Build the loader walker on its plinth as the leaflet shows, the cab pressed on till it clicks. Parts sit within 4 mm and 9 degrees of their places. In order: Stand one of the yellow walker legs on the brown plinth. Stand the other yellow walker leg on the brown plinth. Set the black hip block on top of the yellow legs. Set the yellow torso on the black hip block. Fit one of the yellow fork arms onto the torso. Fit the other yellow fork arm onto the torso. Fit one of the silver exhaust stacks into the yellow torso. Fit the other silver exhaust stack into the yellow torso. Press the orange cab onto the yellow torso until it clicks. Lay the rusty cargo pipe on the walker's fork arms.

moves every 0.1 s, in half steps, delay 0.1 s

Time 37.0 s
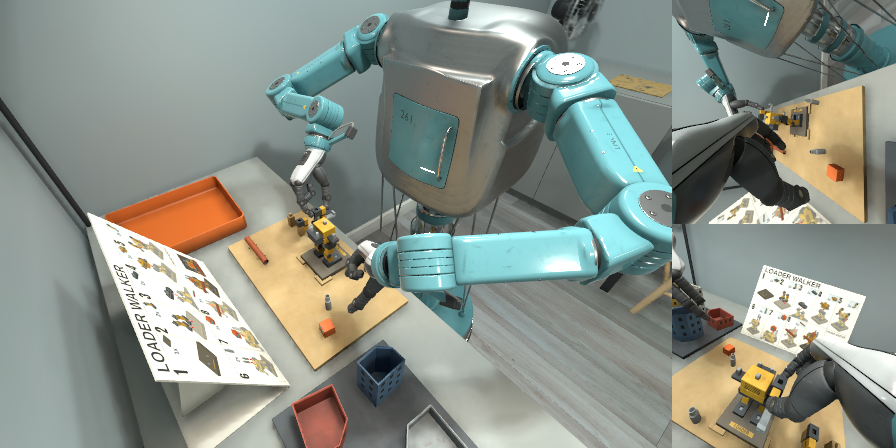C543 R481626400526590465420500440016t515526624i515568625m507545563e455595497 L500623339450587496507499400042t515493624i515415625m507457574e592576326

hold
hold
R496504499497496499500
R494508500496494499500
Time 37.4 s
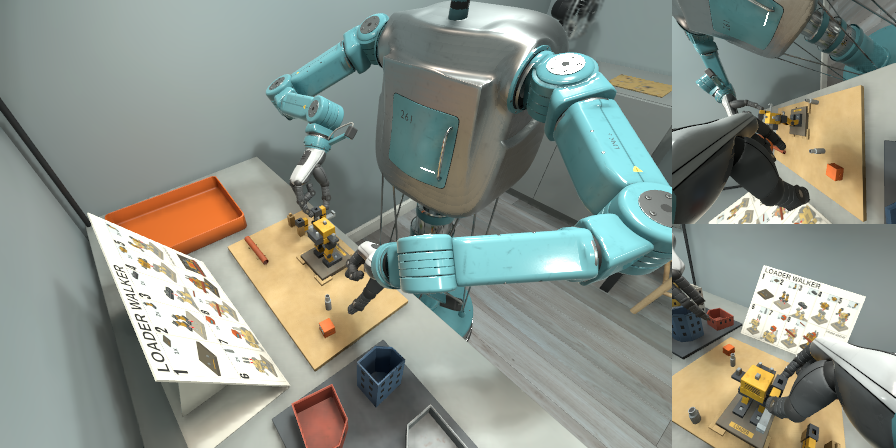C543 R481626400527590465421500439016t515526624i515568625m507545563e455595498 L500623340450587496506499400042t515493624i515415625m507457574e592576326

R496510499
R500510500
R500510500
R500510500
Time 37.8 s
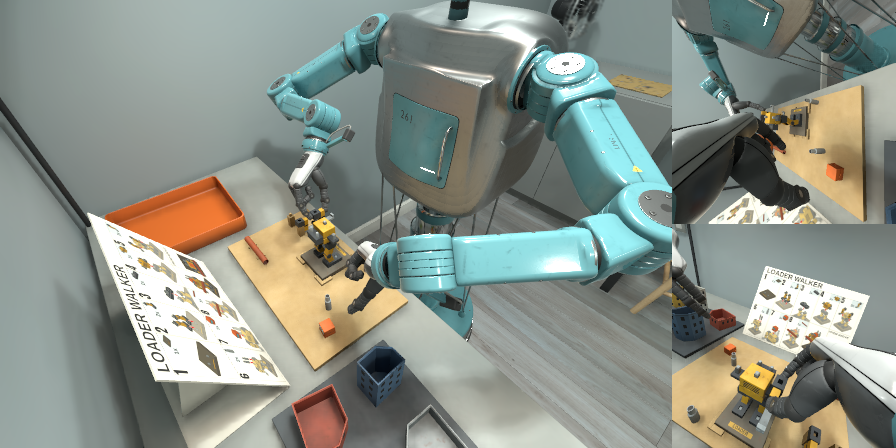C543 R481628400528589464422499437016t515526624i515568625m507545563e455596499 L500623340450587496506499400042t515493624i515415625m507457574e592576326

R500512500
R500512500
R500510500
R500510500
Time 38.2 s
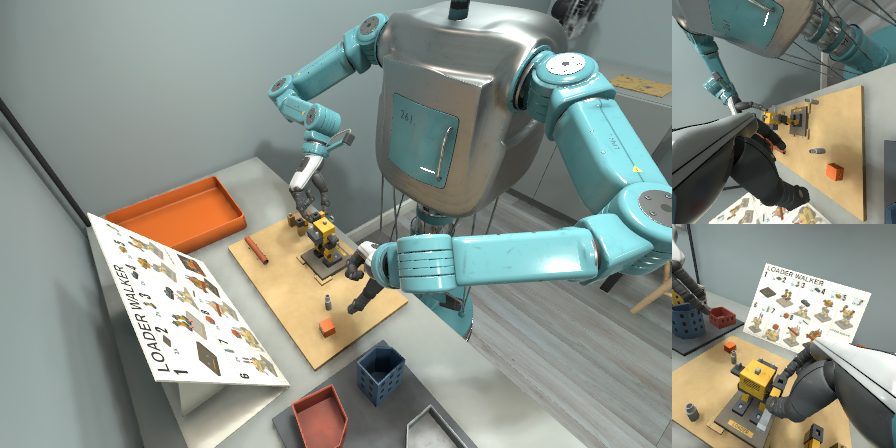C543 R481630400528589464422499438016t515526624i515568625m507545563e456597500 L500623340450587496506499400042t515493624i515415625m507457574e592576326

hold
hold
hold
Rt500508499i501493499
Rt501500500i500499500
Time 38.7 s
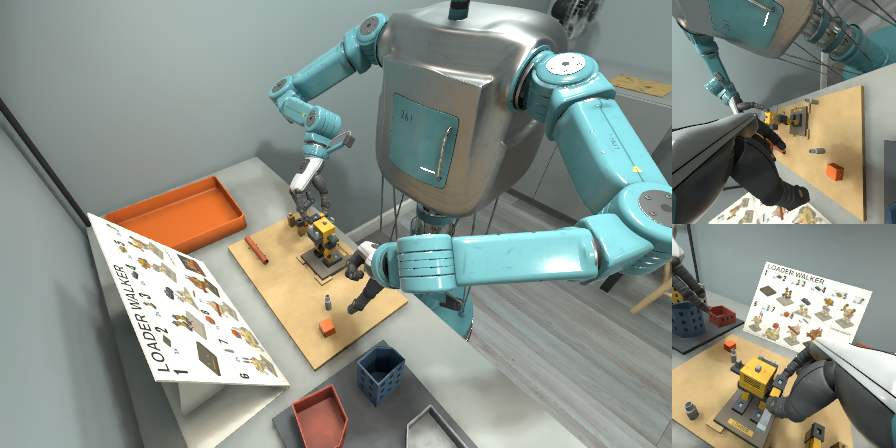C543 R481631400528589464422499438016t515526624i515568625m507545563e456597500 L500623340450587496506499400042t515493624i515415625m507457574e592576326

Rt500499500i500501500
R500498500t500499500i500501500
R500494500t500498500i500502500
R499486503t500498500i500502500
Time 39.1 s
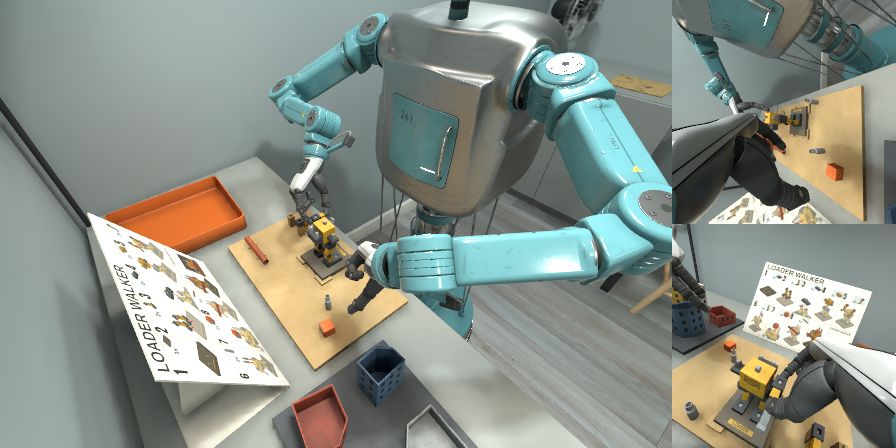C543 R481631400528589464422499438019t515523624i514570625m507545563e456597500 L500623340450587496506499400042t515493624i515415625m507457574e592576326

R492474513t500491500i500509500m500499504
R479468527t500488500i500512500m500498507
R460492552499502503500m500498507e495468571
R446528574497504505500m500500506e508472600
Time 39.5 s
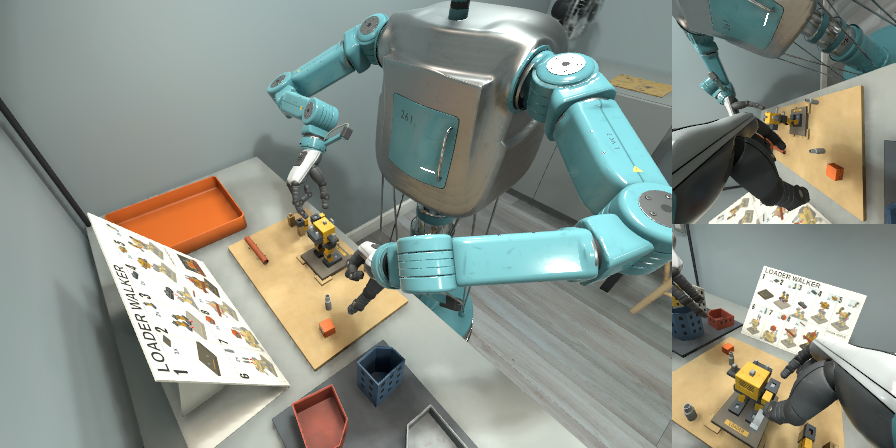C543 R478626404527589464422499438033t515514625i514580625m507543568e455593507 L500623340450587496506499400042t515493624i515415625m507457574e592576326

R449554571498504507500i501502500m500501504e518484597
R462562554497502505500t500499500m499501503
R480560529
R491552511m500500501
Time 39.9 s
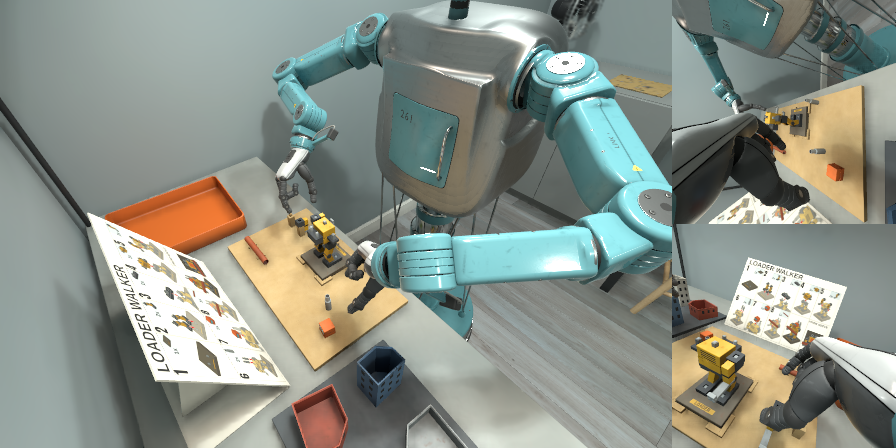C543 R468637417523589462421495440038t515510624i515583625m506544573e459591523 L500623340450587496506499400042t515493624i515415625m507457574e592576326

R497530503501500502500
R500510500
R502502499
hold
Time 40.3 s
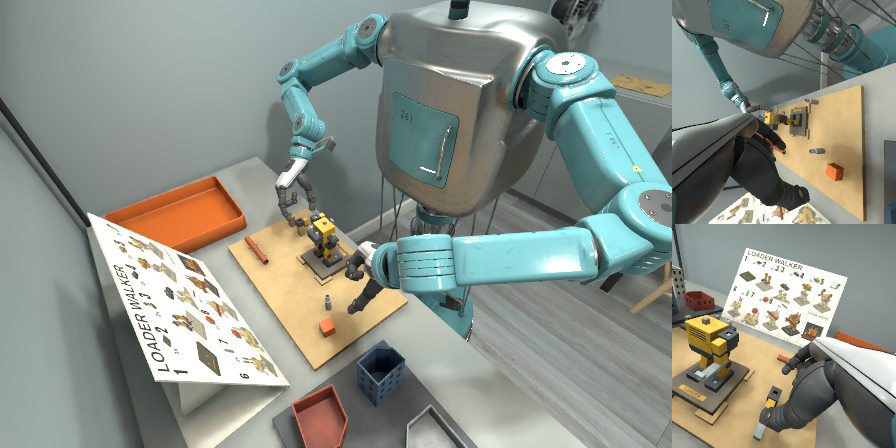C543 R467642418523590462421494439038t515510624i515584625m506544574e460593523 L500623340450587496506499400042t515493624i515415625m507457574e592576326

R500502500t500503500i500497500
R499514498500502500500t500508500i500491500
R499528498500504500500t500511500i500488500
R500530500t500511500i500488500
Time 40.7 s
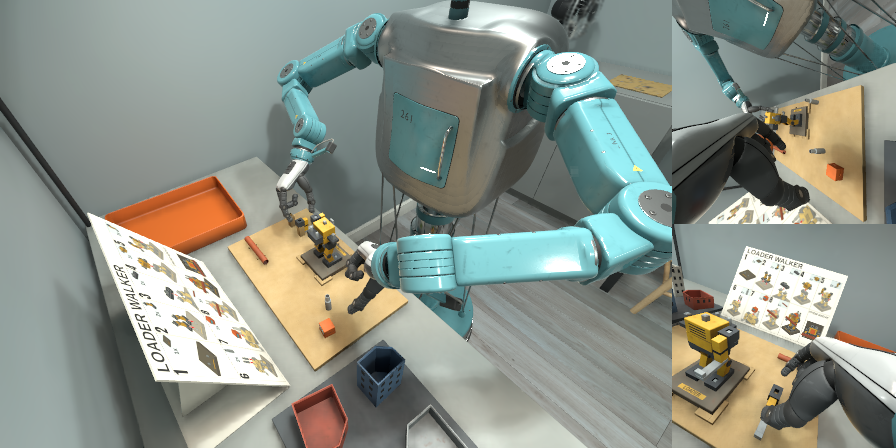C543 R467646418522590461420494441025t515519624i515573625m506544574e461595522 L500623340450587496506499400042t515493624i515415625m507457574e592576326

R500526500t500510500i500490500
R500518500t500504500i500496500
R500512500t500499500i500499500
Rt500504499i500494499m500500499
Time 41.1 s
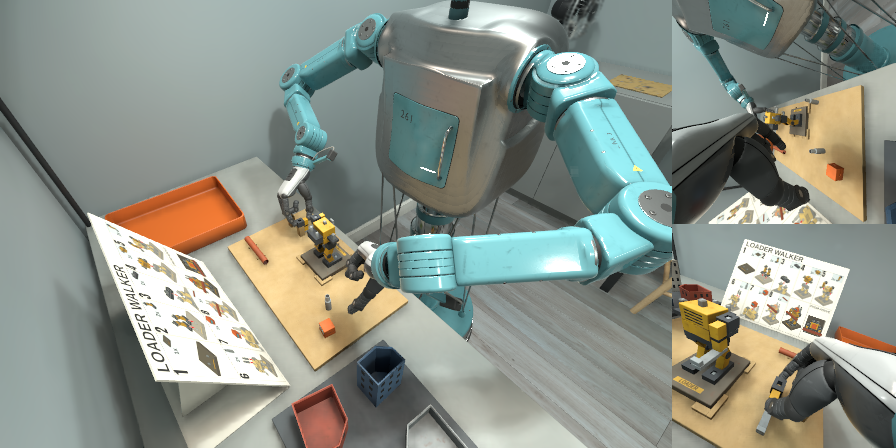C543 R467649418522590461420494441018t515523625i515569626m506544574e462596522 L500623340450587496506499400042t515493624i515415625m507457574e592576326

Rt500510497i501488497m500500497
Rt501515496i502484495
Ri502485496m500500497
Rt501515497i502484496m500500497
R500496500m500500497
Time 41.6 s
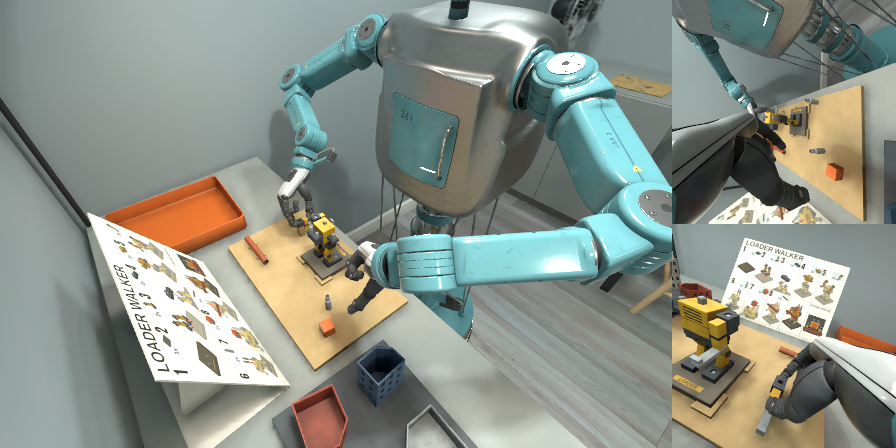C543 R467650418522590461420494441016t515525624i515567625m507544570e462597522 L500623340450587496506499400042t515493624i515415625m507457574e592576326

R502470499m500500497
R501438497m500500497
R508406491e475462487
R514388479501500497500t501515496m500500497
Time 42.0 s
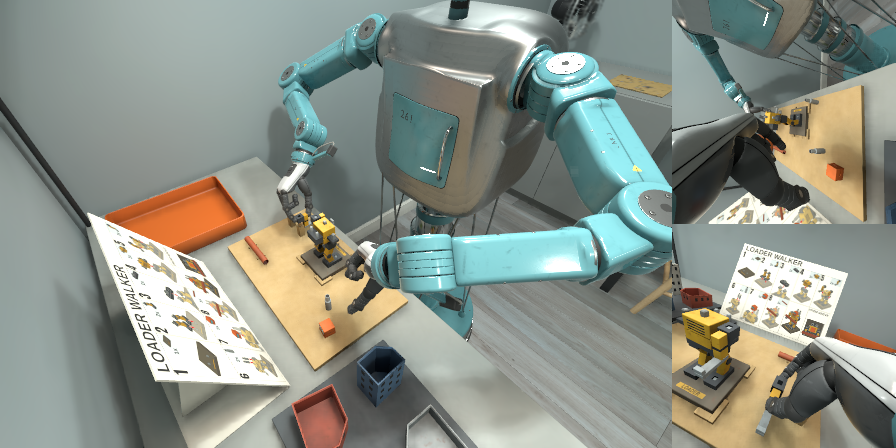C543 R468641417522590461420494441016t515525624i515567625m507544566e459592521 L500623340450587496506499400042t515493624i515415625m507457574e592576326

R528386462503500497500
R543396443503498497500
R556414426503498497500m500501498e474494376
R565436413e487498357
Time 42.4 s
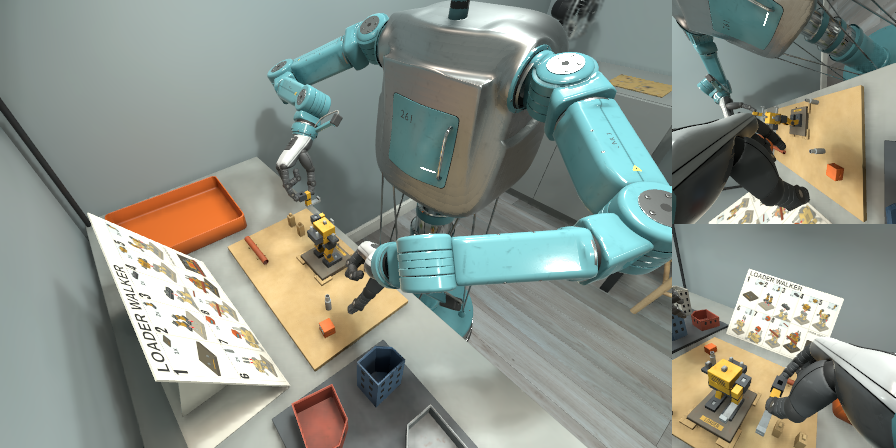C543 R475618408524590463420497440016t515525624i515567625m507544564e452589503 L500623340450587496506499400042t515493624i515415625m507457574e592576326

R569468407503500497500e504506354
R568498409e520514370
R552534431501498497500
R533560458
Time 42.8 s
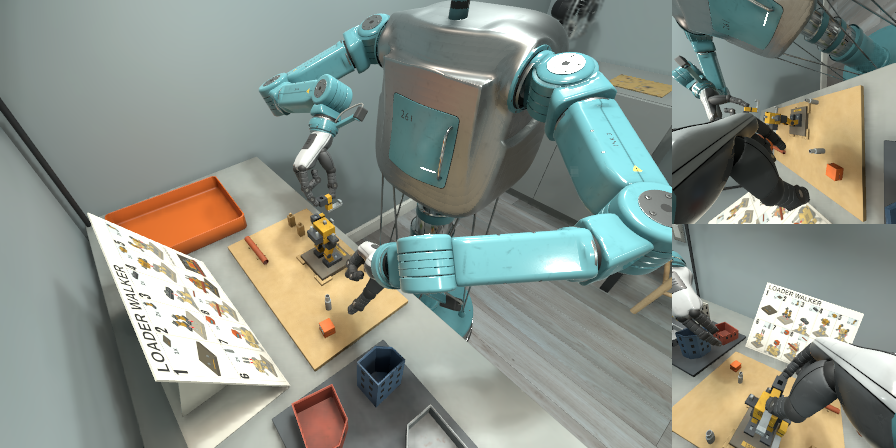C543 R489613389526590465420499440016t515525624i515567625m507545563e455591477 L500623339450587496506499400042t515493624i515415625m507457574e592576326

R515566483
R505554494
R502530499
R500510500
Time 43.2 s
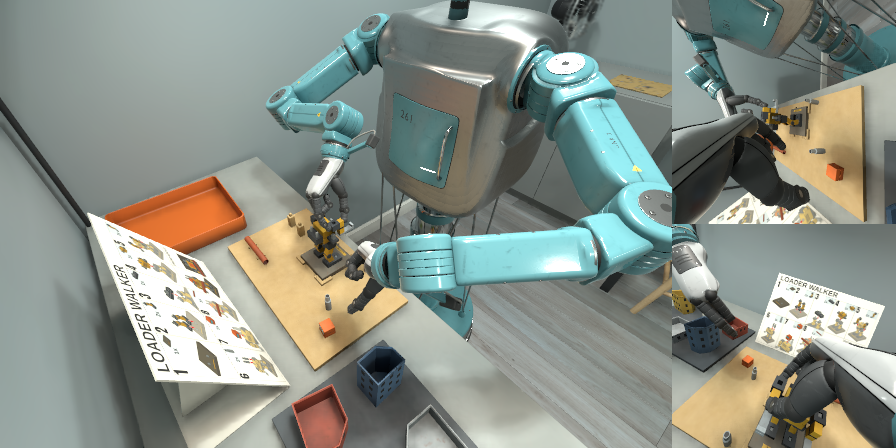C543 R492625386526590465420500439016t515525624i515567625m507545563e459598477 L500623340450587496506499400042t515493624i515415625m507457574e592576326

hold
hold
hold
R498500501
R496504499495500504500
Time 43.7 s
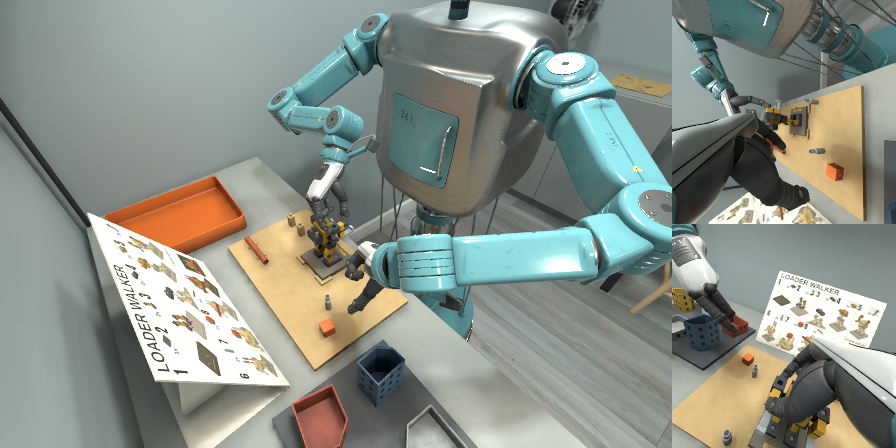C543 R492626385526590465420499439016t515525624i515567625m507545563e459598477 L500623340450587496506499400042t515493624i515415625m507457574e592576326

R496508499492500507500
R498510501494500506500
R500510500
R500510500
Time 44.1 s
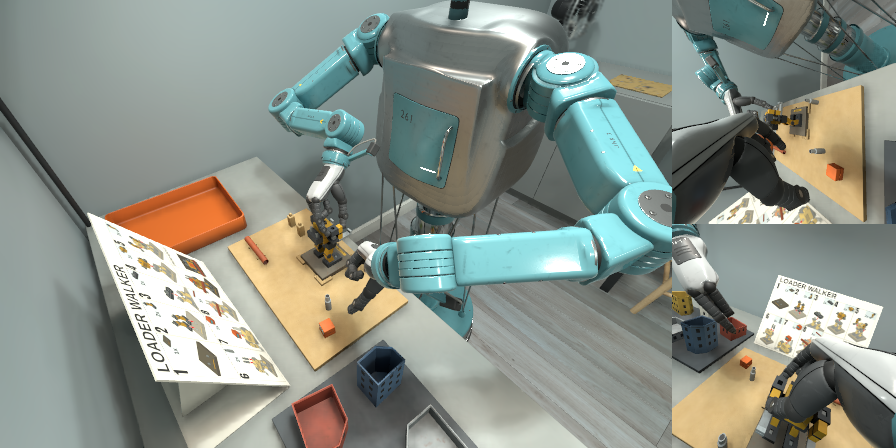C543 R491628385523589461421494440016t515525624i515567625m507545563e459599479 L500623340450587496506499400042t515493624i515415625m507457574e592576326

R500510500e498498501
R500510500
R500510500
R500510500
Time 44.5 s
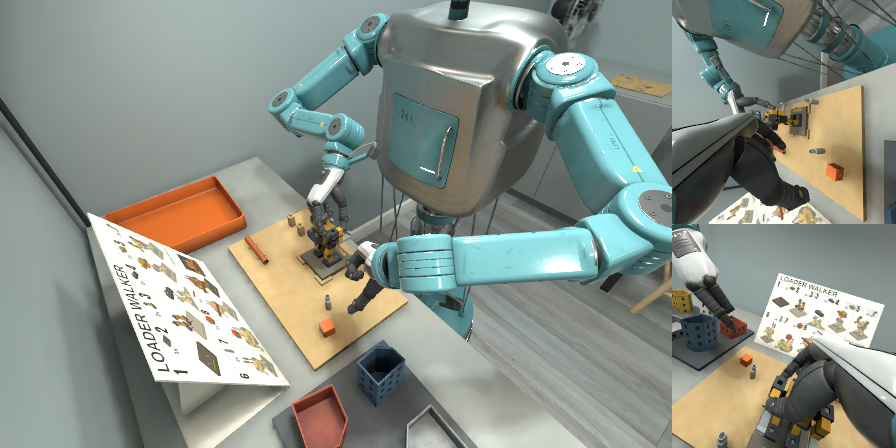C543 R491630385523589461421494440016t515525624i515567625m507545563e459600479 L500623340450587496506499400042t515493624i515415625m507457574e592576326

R500510500
hold
R500502500
hold
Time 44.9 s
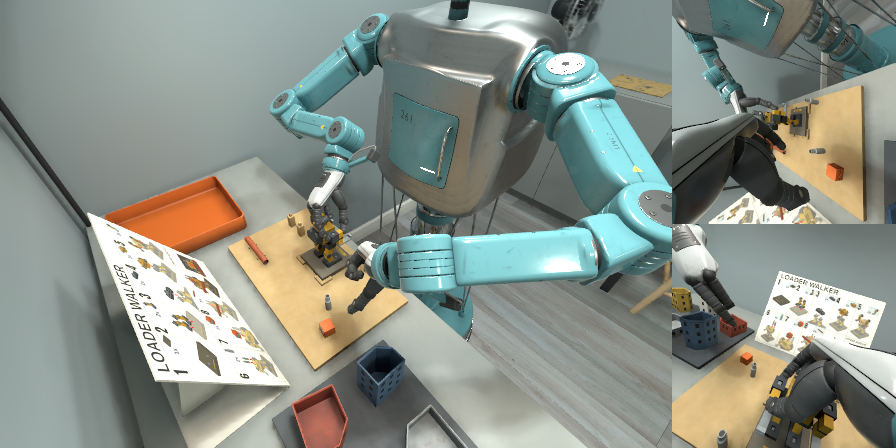C543 R491631385523589461421494440016t515525624i515567625m507545563e460600480 L500623340450587496506499400042t515493624i515415625m507457574e592576326

hold
Rt500508498i501492498 L493512511500490500500t501495500i500506500
Rt499500500i500499500 L486522521500478500500t501489500i500511500
Rt500499500i500501500 L481526527500462500500t500489500i500505500
R500498500t500499500i500502500 L481526527500450500500t500497500i500505500
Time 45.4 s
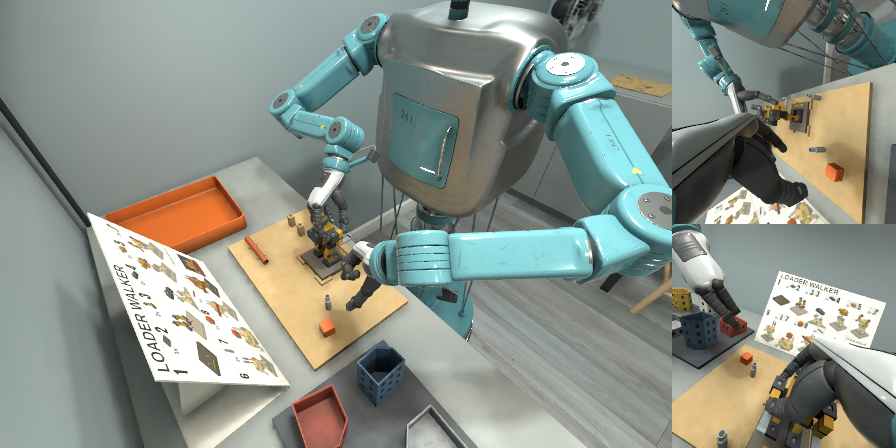C543 R491631385523589461421494440019t515523624i515568626m507545563e460600480 L497626343452587488522499402029t515484624i515423625m507457574e593577326

R500494500t500498500i500502500 L483524526500444500500t500498500i500503500
R500486500t500498500i500502500 L483524526500442500500t500498500e504492499
R495468506t500495500i500506500m500499504 L481524527501442502500t500496500i500503500m500500499e494508502
R489452512500498500500t500496500m500499506 L479524527501442502500t500499500i500501500m499500500e487538511
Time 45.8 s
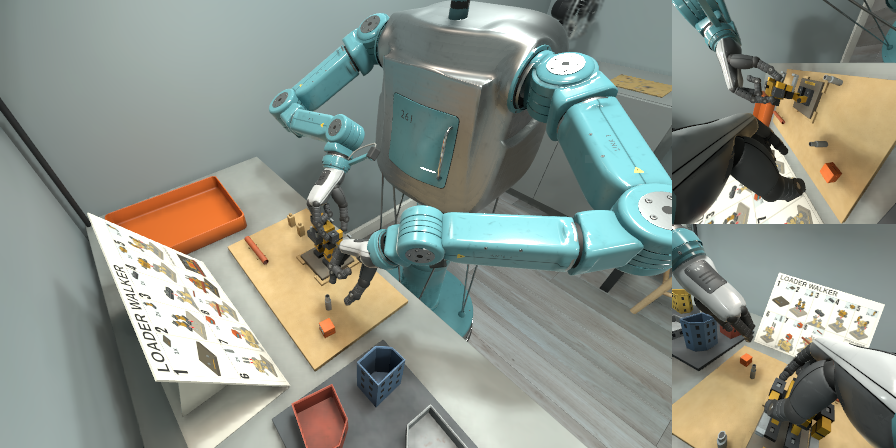C543 R491626386523589461421494439024t515519624i515573626m507544565e459599479 L493632348462587467563499423024t515481624i515427625m507457574e594578326

R469452535505490503500t500498500m500500506 L481526525501440502500t500497500i500504500
R447462559509482508500m500500506 L478524524501438502500t499500500i500499500
R432478576512474511500m500500506 L479524521501440502500
R427492582515468514500e472438610 L481524519499444503500t500501500
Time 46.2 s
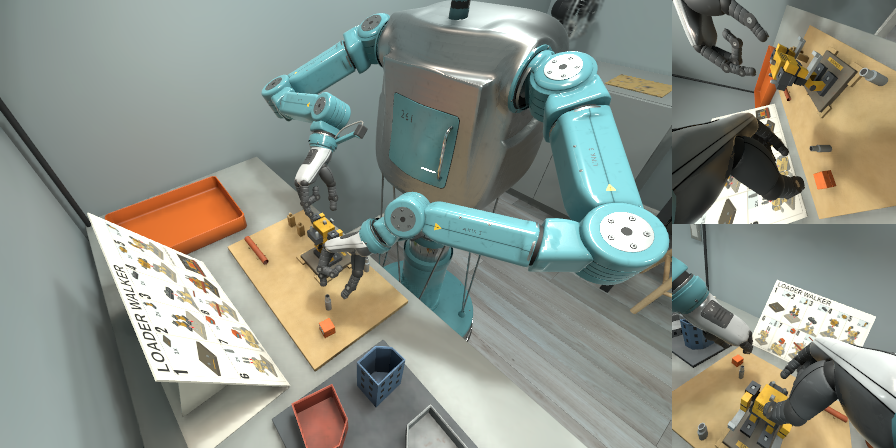C543 R481620397523592469429494430027t515518624i515576626m507544572e452589493 L490637352477587456588499452024t515480625i516427625m506457574e587590331

R428500584516466516500e484438610 L483526518499454503500
R430506583516466516500e498446606 L483528518501464502500
R434508577513468515500e507454594 L487532512500476500500
R438510570511472513500 L494536508
